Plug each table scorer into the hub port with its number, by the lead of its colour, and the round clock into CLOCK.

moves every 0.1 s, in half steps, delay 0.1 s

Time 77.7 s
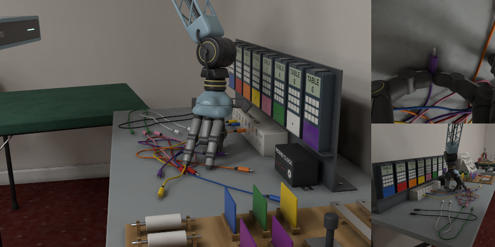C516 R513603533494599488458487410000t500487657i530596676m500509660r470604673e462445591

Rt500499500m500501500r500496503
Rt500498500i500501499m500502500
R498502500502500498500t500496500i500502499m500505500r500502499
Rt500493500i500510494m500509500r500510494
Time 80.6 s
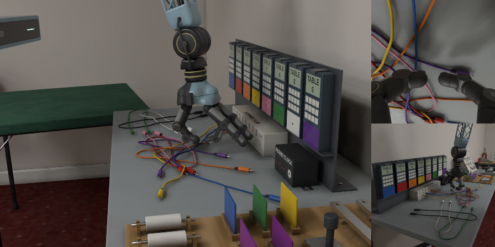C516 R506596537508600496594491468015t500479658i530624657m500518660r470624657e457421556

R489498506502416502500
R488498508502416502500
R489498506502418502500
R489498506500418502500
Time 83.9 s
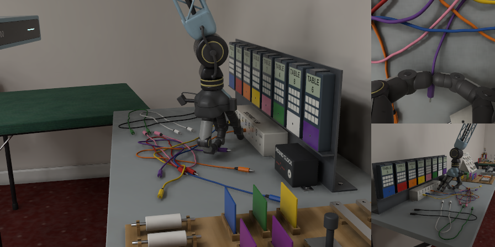C516 R515599532505600508547491588000t500487657i530611667m500508659r470611668e456428518

R496482499t500507497i500492505m500489494r500498501
Rt500505498i500493504m500492496r500498501
Rt500503499i500499501m500496498r500500499
Ri500506497r500502498
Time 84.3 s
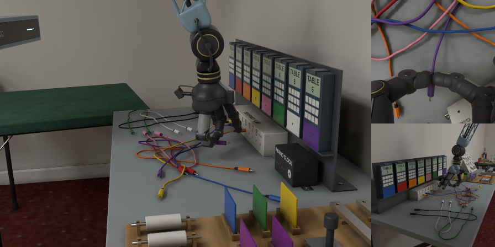C516 R514594532507599512547486587000t500487657i530602673m500508660r470606671e452425513

Ri500508495m500495497r500505497
R500490502502496500500
R501476506504490501500t500504498m500493496r500502499e489486494
R500464529508472502500e485488483
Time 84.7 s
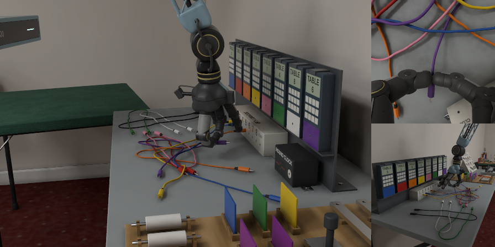C516 R514594532506599513546486588000t500487658i530608669m500509660r470610669e452425512

R499464561512452502500t500505497i500499501m500492495r500498501e486502468
R504478587514438503500t500506497m500491495r500498501e499526465
R512496599515432505500m500490495e519554477
R526518589515440507500m500489494
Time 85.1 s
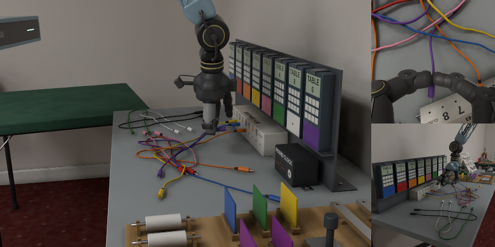C516 R514587543500598521518480596000t500487658i530608669m500509660r470608669e450425508

R542538564511458506500t500507496i500501500m500488493r500501499
R545544536505476503500t500508496i500501499
R539538519503488503500t500508495i500501499m500487492r500502499
R525522507t500509495m500486491
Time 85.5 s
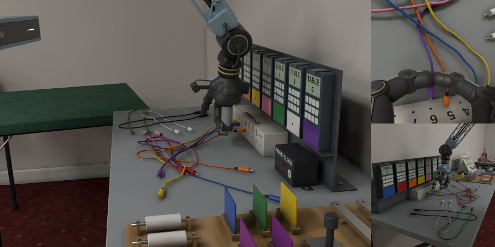C516 R521594558488596526487473595000t500487658i530609669m500508660r470608669e458442508

Ri500499500m500485491r500499501
Ri500494503r500494503
Ri500492505r500493504
Ri500493504r500492504
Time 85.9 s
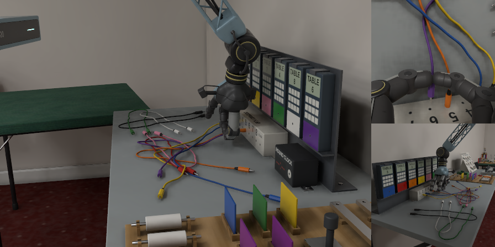C516 R524596559486596526485472595000t500488658i530607670m500508660r470608670e460447509

R504500501i500493504r500492504
R518500502i500494503r500493504
R530502504
R526504503
